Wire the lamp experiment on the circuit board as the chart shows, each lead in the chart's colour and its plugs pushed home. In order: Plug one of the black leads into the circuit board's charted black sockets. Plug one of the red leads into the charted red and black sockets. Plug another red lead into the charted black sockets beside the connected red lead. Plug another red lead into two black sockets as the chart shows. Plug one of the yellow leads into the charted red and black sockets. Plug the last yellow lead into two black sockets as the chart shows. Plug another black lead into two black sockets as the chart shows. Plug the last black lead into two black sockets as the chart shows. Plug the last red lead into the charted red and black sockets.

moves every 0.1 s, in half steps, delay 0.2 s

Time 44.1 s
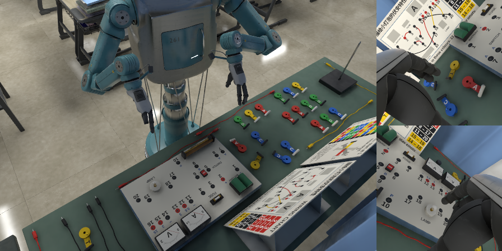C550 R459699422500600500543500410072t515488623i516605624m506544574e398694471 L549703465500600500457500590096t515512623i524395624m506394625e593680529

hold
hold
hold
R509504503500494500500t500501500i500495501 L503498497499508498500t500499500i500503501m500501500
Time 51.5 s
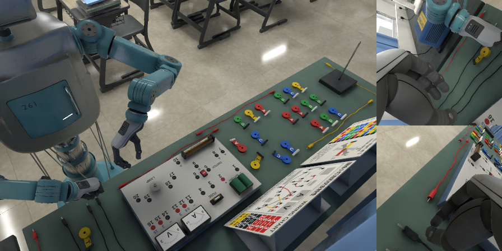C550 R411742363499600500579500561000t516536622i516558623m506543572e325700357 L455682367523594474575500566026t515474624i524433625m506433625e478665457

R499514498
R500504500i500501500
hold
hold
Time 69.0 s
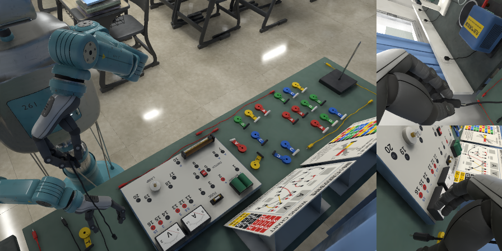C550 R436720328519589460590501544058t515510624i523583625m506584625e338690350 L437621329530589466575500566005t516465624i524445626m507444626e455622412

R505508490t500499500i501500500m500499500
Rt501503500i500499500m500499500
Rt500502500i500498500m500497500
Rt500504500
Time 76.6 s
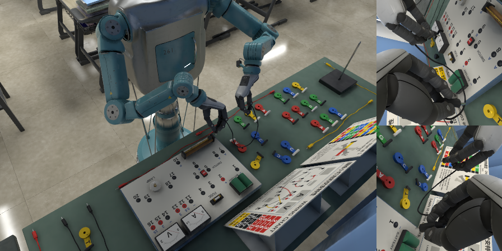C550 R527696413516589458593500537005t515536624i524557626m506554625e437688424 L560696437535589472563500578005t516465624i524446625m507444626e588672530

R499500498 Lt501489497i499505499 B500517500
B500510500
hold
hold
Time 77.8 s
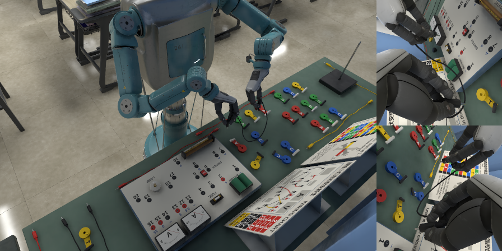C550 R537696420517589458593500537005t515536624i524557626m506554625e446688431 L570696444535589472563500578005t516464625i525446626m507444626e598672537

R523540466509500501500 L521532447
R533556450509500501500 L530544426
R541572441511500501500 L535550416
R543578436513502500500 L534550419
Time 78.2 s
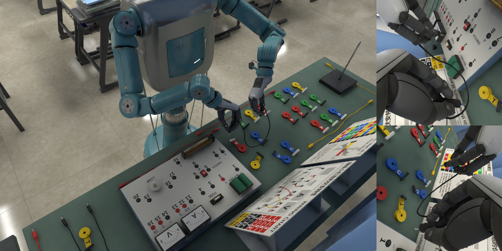C550 R540702414516591462593499537005t515536624i524557626m506554625e448688431 L573701436535589472563500578005t516464625i525446626m507444626e596673533

R540578440511502501500 L525538438
R535574450509500501500 L515522462498500499500
R524568468 L507510483
R513564481502500499500 L503502495
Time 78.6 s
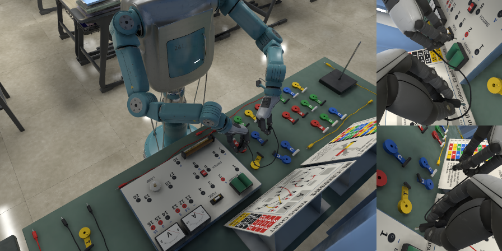C550 R549719402514594470593498536004t515536624i524557626m506554625e455687432 L579710420535589472563499578005t516464625i525446626m507444626e590674522

R506556492
R501546498
R500532500
R500520500
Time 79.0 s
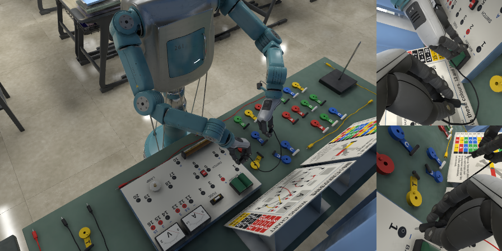C550 R551732398514595472593497536004t515536624i524557626m506554625e461687434 L580711419536589472563500578005t516464625i525446626m507444626e589674520

hold
hold
R500500500
hold
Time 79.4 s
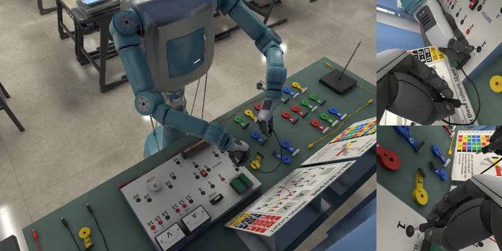C550 R551736398514595472593497536004t515536624i524557626m506554625e462688436 L580711419536589472563500578005t516464625i525446626m507444626e589674520

hold
R498506501497500497500
R499512502496500493500
R498512501496500495500
R500510500
R500508500
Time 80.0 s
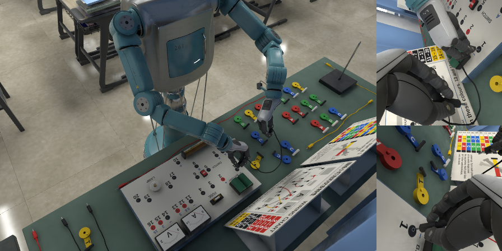C550 R551738398517594470593495536004t515536624i524557626m506554625e460689436 L580711419535589472563500578005t516464625i525446626m507444626e589674520

R500506500
R500506500
R500506500
hold
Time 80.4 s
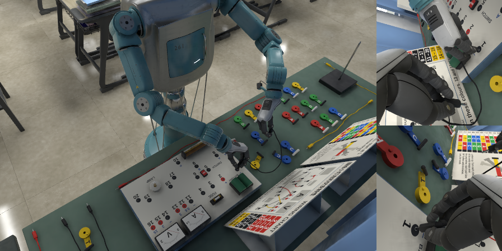C550 R551739398517594469593495536004t515536624i524557626m506554625e460690437 L580711419536589472563500578005t516464625i525446626m507444626e589674520

hold
R498508501t501512496m500495497
R498514501t502519493i498490496m500491496
R498516499t503521492i498489496
R498516499m499491496
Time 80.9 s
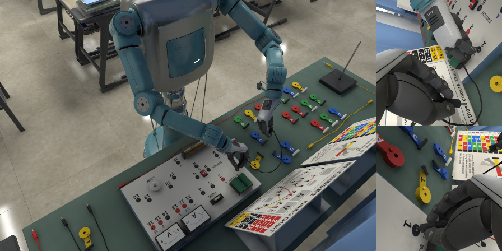C550 R551740398517594469593495536004t515537624i524557626m506554625e460690437 L580711419536589472563500578005t516464625i525446626m507444626e589674520

R498514499500500500500i498489496
R496516499
R496518499
R496520499
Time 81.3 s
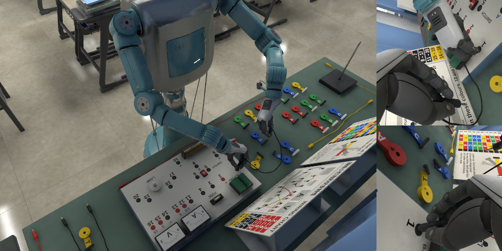C550 R551741398518593469593494536002t515538624i524558626m506552624e461690437 L580711419536589472563500578005t516464625i525446626m507444626e589674520

R496524499
R493526498
R493528498
R493526498
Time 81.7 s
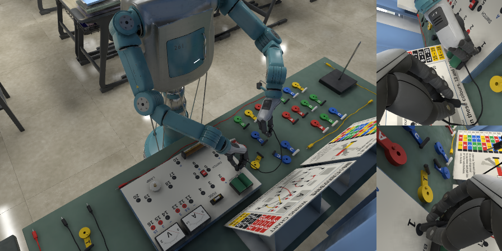C550 R551742398518593469593494536001t514539623i524558626m505552624e461690438 L580710419536589472563500578005t516464625i525446626m507444626e589674520

R494522500
hold
hold
R496514499501500502500t503517494i498489496m500494497
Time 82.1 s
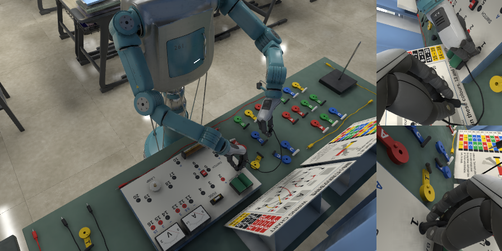C550 R551743398519593469593493536001t514539623i524558626m505552624e461690438 L580710419536589472563500578005t516464625i525446626m507444626e589674520

R497506497500500500500t502507498i499495498m501501499
R497502497t501496500i499503499m501509500
R497500497t501491501i500505500m501511501
R499500498t501490501m500511501
R500496500i499503500m500508501
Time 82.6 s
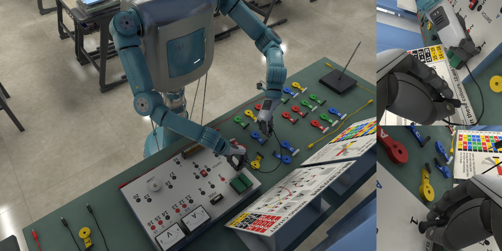C550 R551743398519593469593493536006t515538623i525561625m506556624e460691438 L580711419535589472563500578005t516464625i525446626m507444626e589674520

R499490502t500498501m500502501
R497484503i499500500m500499500
R495468510t500501500
R488448516 L498502501
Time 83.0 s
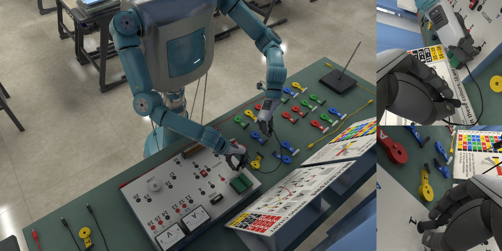C550 R550741398519593469593493536020t515529625i524564625m506565626e459691438 L580711419535589472563500578005t516464625i525446626m507444626e589674520

R480430523 L485504500
R468418525 L467508502501500502500
R447424518496500501500m500499500 L437516505499500504500
R424438511494500502500 L410524507500500506500
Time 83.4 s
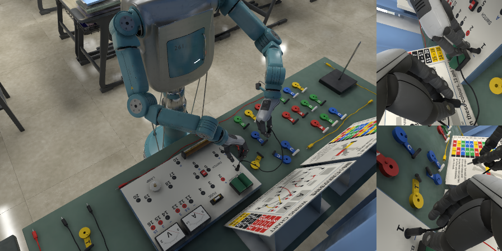C550 R547729402519593469593493536018t515530624i524564626m506564625e454691436 L578711419535589472563500578005t516464625i525446626m507444626e589674520

R403454498492500502500 L394528508500500506500
R391466492490500503500 L385530508500500506500
R392472489490500503500 L390534509500500508500
R403474490492500502500 L402536507499502509500
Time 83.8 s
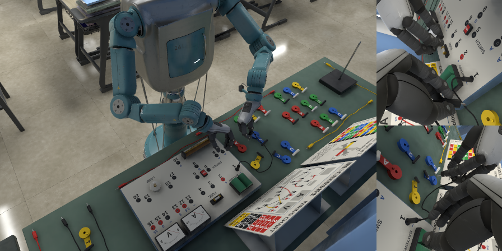C550 R529716403518591464593496536018t515530624i523564626m506563625e438691433 L558716420531591472562503578005t516464625i525446626m507444626e584680519

R429480493494500502500 L428544505
R456488495496500501500 L457550503499500502500
R480496496 L482554501
L494552502
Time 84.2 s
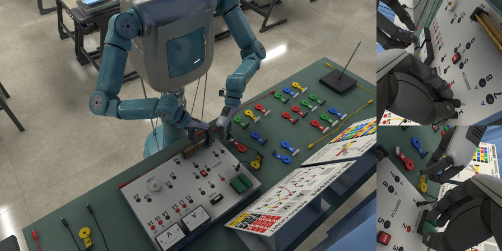C550 R511711401517589458593499536018t515530624i523563626m506563625e419688433 L539725422527592471563506578005t516464625i525446626m507444626e574688517

L500538500
L500522500
L500512500
Li498506498
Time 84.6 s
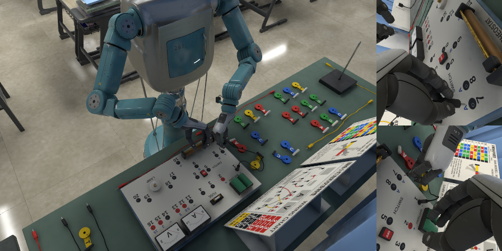C550 R510711401517589458593500536018t515530624i523563626m506563625e416687433 L538734422527592471562507578005t516464625i525446626m507444626e571691519

hold
hold
L501504502498500501500
L501510504496500499500
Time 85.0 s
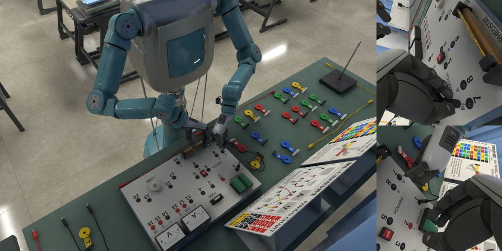C550 R510711401517589458593500536018t515530624i523563626m506563625e417687433 L537736422527592471562507578005t516465625i524446626m507444626e570692519

L501512504
L500510500
L500510500
L500508500
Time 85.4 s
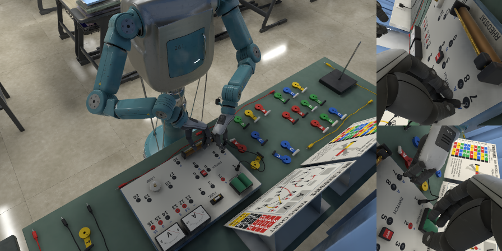C550 R510711401517589458593500536018t515530624i523563626m506563625e417687433 L538737422527591469562508578005t516465625i524446626m507444626e570693520

L502506499
L500504500
L500504500
hold
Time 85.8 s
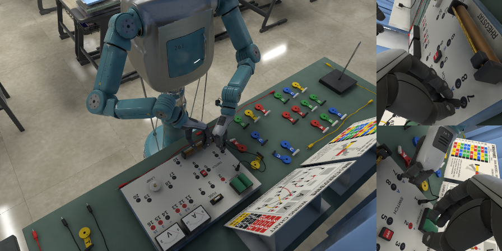C550 R510711401517589458593500536018t515530624i523563626m506563625e417687433 L538739422527591469562508578005t516465625i524446626m507444626e570693520

hold
L502508501t502487495i498507497m499506497
L502514501t503480492i497510495m499509495
L503514503t503478491i497511495m499510495
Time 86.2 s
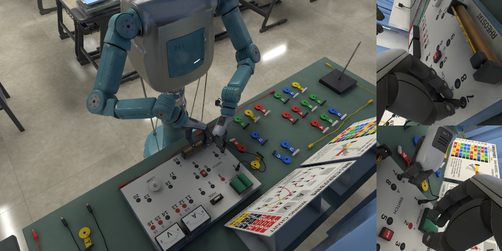C550 R510711401517589458593500536018t515530624i523563626m506563625e417687433 L538739422527591469563508578005t516465625i524446626m507444626e570693520

L503514503
L502512501
L502514501
L503518503
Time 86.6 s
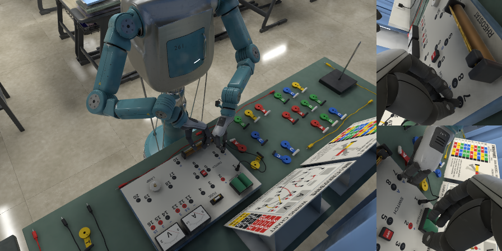C550 R510711401517589458593500536018t515530624i523563626m506563625e417687433 L538740422527591468563509577003t516463624i524446625m506445625e569694521

L505520503
L506524505
L506526505
L506526505
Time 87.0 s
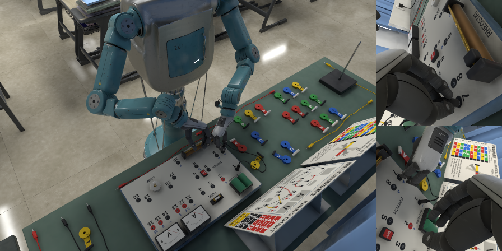C550 R510711401517589458593500536018t515530624i523563626m506563625e417687433 L538741422527591468563509577003t516463624i524446625m506445625e569694521

L506528505t502480492i497510496
hold
hold
L502512501502500499500t501490497i499505498m500506498
